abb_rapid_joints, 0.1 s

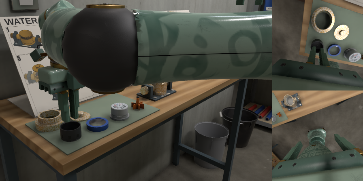R joints 147 30 -92 105 -92 123 -145, 398 -104 318, 0 0 -100, 0 -100 0, 110. L joints 104 67 -90 90 125 -108 65, 534 430 58, 1 -1 -100, 12 -99 1, 13. Torso joints 215. Base. Camera 37 673 319, 69 -63 -35, -67 -74 2
T_ROB_R: MoveAbsJ [146.8,30.3,-91.7,104.7,-91.6,123.3,-145.5], vmax, fine, tool0;
T_ROB_R: g_MoveTo 110.0;
T_ROB_L: MoveAbsJ [103.8,66.9,-90.1,90.1,124.7,-108.3,64.5], vmax, fine, tool0;
T_ROB_L: g_MoveTo 13.4;
Set_torso [214.8];
Set_base [0.0,0.0,0.0];

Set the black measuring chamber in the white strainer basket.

T_ROB_L: MoveAbsJ [103.9,67.0,-90.1,90.0,124.7,-108.5,64.5], vmax, fine, tool0;
Set_base [0.1,0.1,0.0];
